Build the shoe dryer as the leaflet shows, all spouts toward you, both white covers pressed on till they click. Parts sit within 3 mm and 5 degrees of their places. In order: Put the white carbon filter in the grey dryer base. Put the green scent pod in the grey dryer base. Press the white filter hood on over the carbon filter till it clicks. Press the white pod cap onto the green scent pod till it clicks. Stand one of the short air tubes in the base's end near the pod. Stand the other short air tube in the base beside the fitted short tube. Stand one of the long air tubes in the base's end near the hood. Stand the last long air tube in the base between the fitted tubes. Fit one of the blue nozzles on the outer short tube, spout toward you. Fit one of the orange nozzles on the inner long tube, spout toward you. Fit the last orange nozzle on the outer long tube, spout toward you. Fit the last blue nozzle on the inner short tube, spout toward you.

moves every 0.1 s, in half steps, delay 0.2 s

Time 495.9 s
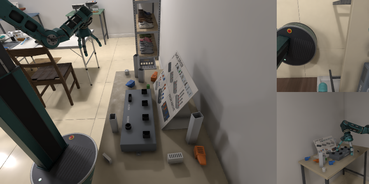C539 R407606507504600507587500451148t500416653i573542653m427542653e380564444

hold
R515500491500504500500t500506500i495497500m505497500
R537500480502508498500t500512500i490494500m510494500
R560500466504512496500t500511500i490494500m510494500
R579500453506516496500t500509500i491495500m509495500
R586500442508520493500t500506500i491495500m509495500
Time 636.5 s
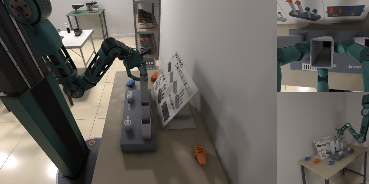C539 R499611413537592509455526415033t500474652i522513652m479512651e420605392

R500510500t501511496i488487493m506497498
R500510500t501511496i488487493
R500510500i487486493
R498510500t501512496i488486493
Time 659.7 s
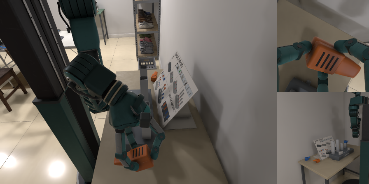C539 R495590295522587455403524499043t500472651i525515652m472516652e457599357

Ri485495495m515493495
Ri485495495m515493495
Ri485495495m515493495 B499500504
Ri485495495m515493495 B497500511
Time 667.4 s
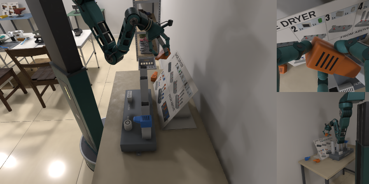C539 R529590439547587483432523430043t500471652i525515652m473516651e459598457

Ri484498495m517495494 E489500
Ri484498495m517495494 E467499
Ri484497495m517495494 E437498
Ri484497495m517495494 E406496
Ri484497495m517495494 E379495
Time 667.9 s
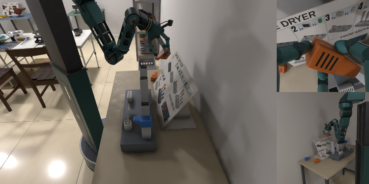C539 R529590440547587483432523430043t500471652i525515652m473516651e459599457

Ri484497495m517495494 E359495
Ri484497495m517495494 E347494
Ri484497495m517495494 E345494
Ri484497495m517495494 E352495
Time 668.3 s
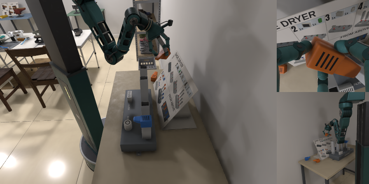C539 R529590440547587483432523431043t500471652i525515652m473516651e459599457

Ri484497495m517495494 E370495
Ri484497495m517495494 E394496
Ri484497495m517495494 E426497
Ri484497495m517495494 E458499
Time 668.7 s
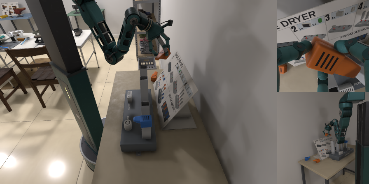C539 R529590439547587483432523431043t500471652i525515652m473516651e459599457

Ri484497495m517495494
Ri484497495m517495494
Ri484497495m517496494
Ri484497495m517496494
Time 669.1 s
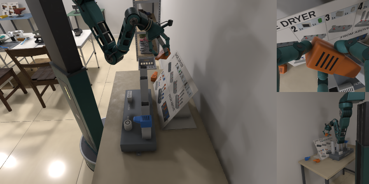C539 R529590439547587483432523431043t500471652i525515652m473516651e459599457

Ri484497495m517496494
Ri484497495m517496494
R500498500i484497495m517496494
R500488500i484497495m517496494e500488500
R500472500i484497495m517496494e500472500
R500458500i484497495m517496494e502460499
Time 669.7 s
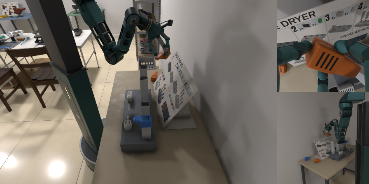C539 R529589439547587483432523431043t500471652i525515652m473516651e459598457

R498448501i484497495m517496494e507454495
R498452501i484497495m517496494e506456498
R500458500i484497495m517496494e502460499
R500460500i484497495m517496494e500460500
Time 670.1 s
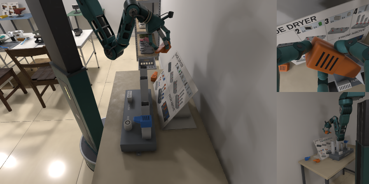C539 R529579440547587483432523430043t500471652i525515652m473516651e460588456

R500460500i484497495m517496494e500460500
R500466500i484497495m517496494e496462502
R500478500i484497495m517496494e490470507
Ri484497495m517496494
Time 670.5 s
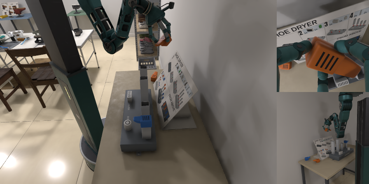C539 R529570439547587483432523431043t500471652i525515652m473516651e460579456

Ri484497495m517496494
Ri484497495m517496494
Ri484497495m517496494
Ri484497495m517496494
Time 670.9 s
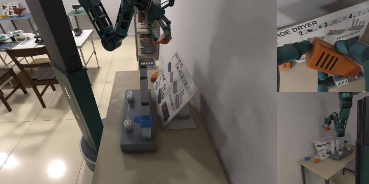C539 R529569439547587483432523431043t500471652i525515652m473516651e459578457

R494502496501504502500i484497495m517496494
R483514486501512506500i484497495m517496494
R469530474501520508500i484497495m517496494
R456544462498530505500i484497495m517496494
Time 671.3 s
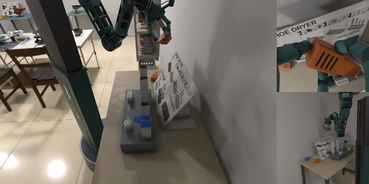C539 R528571438544588482429522434043t500471652i525515652m473516651e458578457

R448552455494538501500i484497495m517496494
R443556453491540495500i484497495m517496494
R445554454492538497500i484497495m517496494
R451550456499538509500i484497495m517496494
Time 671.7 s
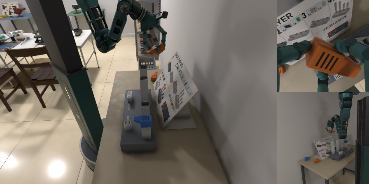C539 R517582428537587469414520454043t500471652i525515652m473516651e444583464

R459544461509534520500i484497495m517496494
R471534467514530527500i484497495m517496494
R478530470517526530500i484497495m517496494
R481526476518522532500i484497495m517496494
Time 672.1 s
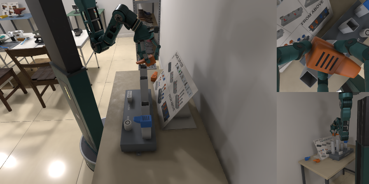C539 R507592419517592465403510478043t500471652i525515652m473516651e441584466

R481526480517522530500i484497495m517496494
R485526485513520525500i484497495m517496494
R488526488509514520500i484497495m517496494
R492526491505510511500i484497495m517496494
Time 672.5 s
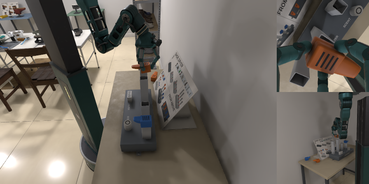C539 R502598415491597477401490495043t500471652i525515652m473516651e449581459

R493524494502506504500i484497495m517497494
R495512498i484497495m517497494
Ri484497495m518497494
Ri484497495m518496494
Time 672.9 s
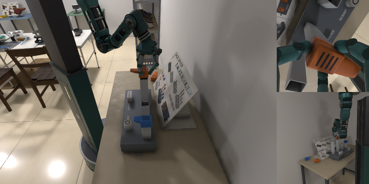C539 R501603413485597480401484500043t500471652i525515652m473516651e449581459

Ri484497495m517497494
R502502499i484497495m517497494
R502506499499500503500i484497495m517497494
R502510499499502503500i484497495m518497494
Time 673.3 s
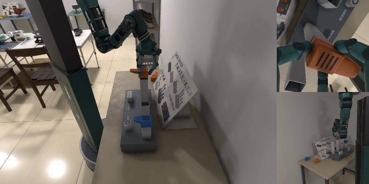C539 R501603413485597479401485499043t500471652i525515652m473516651e449581459

R504510500498502501500i484497495m518497494
R503510501i484497495m517497494
R500510500i484497495m517497494
R500510500i484497495m517497494
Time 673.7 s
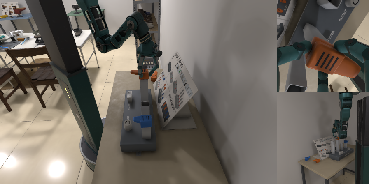C539 R501605413484596478401483501043t500471652i525515652m473516651e449582460

R500510500i484497495m518497494
R500510500i484497495m518497494
R500510500i484497495m517497494
R500510500i484497495m517497494
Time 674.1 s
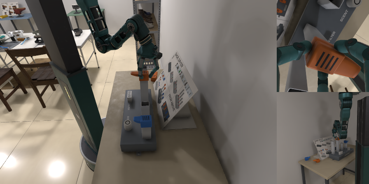C539 R501608413484596478401483501043t500471652i525515652m473516651e448582461

R500510500i484497495m517497494
R500512500i484497495m518497494
R500510500i484497495m518497494
R500508500i484497495m517497494
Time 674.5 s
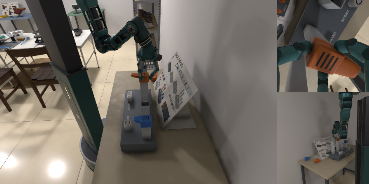C539 R501610413484596479401483501043t500471652i525515652m473516651e447582461

Ri484497495m517497494
Ri484497495m517497495
Ri484497495m517497494
Ri484497495m518497494
Rt500503499i492498498m509498498
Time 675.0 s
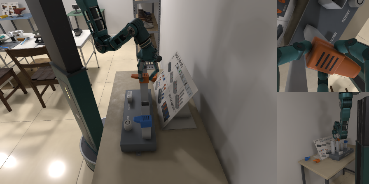C539 R501611413484596478401484501044t500471652i526515652m472516652e447582462

Rt500499500i499500500m500500501
R500500500i501500500m499500500
Rt500498500i501501500m499501500
Rt500498500i501501500m499501499
Rt500497500i502501500m498501500
Rt500492500i508504500m493504500
Ri507504500
Rt500494501m496502501
Rm500500501
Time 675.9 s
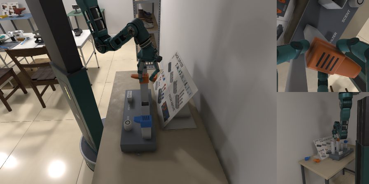C539 R501611413484596478401483501056t500464652i531518652m467519652e447582462

hold
hold
hold
R501476502t500498500i502501500m498501500
R502452504497494499500
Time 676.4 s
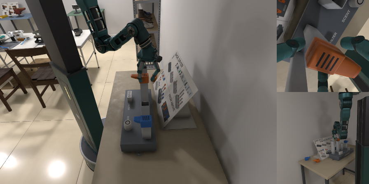C539 R501611413484596478401483501063t500460653i535520652m466520653e447582462

R506456508492476492500
R510472513487458486500
R515486520484450487500
R522496525483446490500
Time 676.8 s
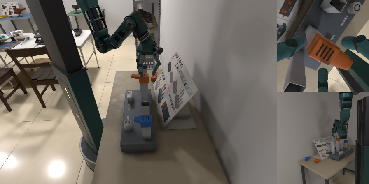C539 R503602414494596471402489484066t500458653i536521652m464521653e446583462

R529506531483446492500
R529512533484446494500
R529512533483446496500
R529512533481446497500
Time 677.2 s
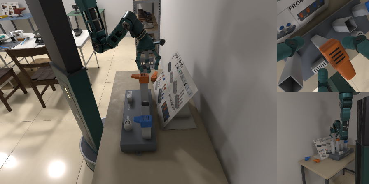C539 R509603421514591460416490447067t500458653i536521652m464521653e441584467

R530512535480446500500
R531510537479446502500
R528510536479448502500
R528510536479448502500
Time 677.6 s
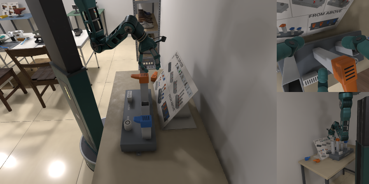C539 R516605428532584456444480420067t500458653i536521652m464521653e438585469

R527510538478448505500
R525508539477448508500
R525508539475448508500
R524510540475448508500
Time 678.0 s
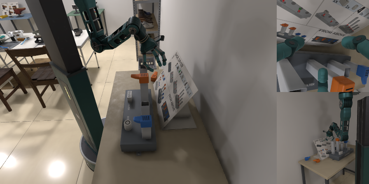C539 R523607437546578458480463409067t500458653i536521652m464521653e439585471

R521512543475448508500
R517514545476450510500
R514516548476450510500
R510516550476450510500
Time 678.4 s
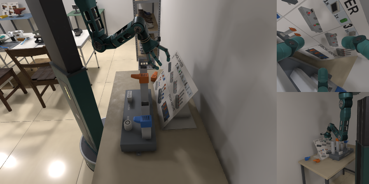C539 R528610447557574464518446418067t500458653i536521652m464521653e441584472

R508522553476450510500
R504524555478448509500
R498528557478448509500
R497530560478450509500
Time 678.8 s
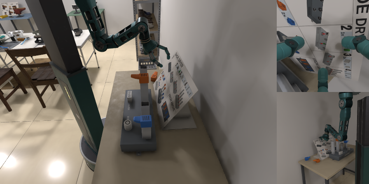C539 R529614459563573474550436442067t500458653i536521652m464521653e441584474

R494530561479448511500
R490532563479448511500
R487534562479448511500
R487534562479448511500
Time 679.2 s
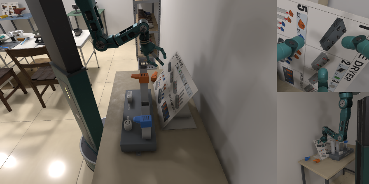C539 R528621473565575487572434478067t500458653i536521652m464521653e440585476

R487532560480448513500
R486530558480448515500
R484528555480450515500
R485528552480450515500
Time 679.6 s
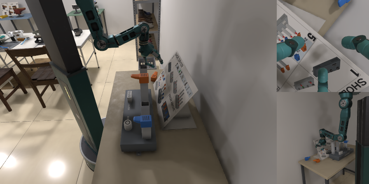C539 R525629486560580500578441519067t500458653i536521652m464521653e440585478

R488532544479450518500
R491538534478452520500
R492544523477452523500
R497548512480452524500
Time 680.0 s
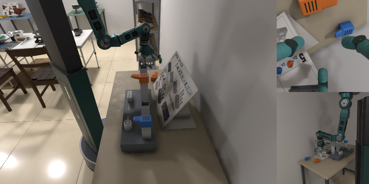C539 R522636496547588507570457557067t500458653i536521652m464521653e444584481

R501548506481454526500
R501548502482456525500
R501544502486460523500
R501538502490468522500
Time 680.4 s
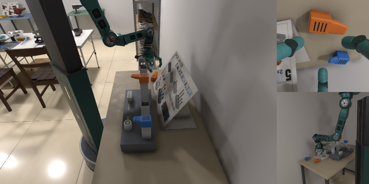C539 R521647498527596507551480584067t500458653i536521652m464521653e453581485

R500532500494478516500
R500528500495486509500
R500516500
R500504500
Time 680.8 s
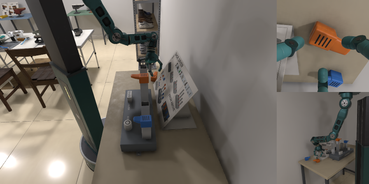C539 R520655498514599505536491593067t500458653i536521652m464521653e460579488

hold
R500500500
R500502500
R503514501
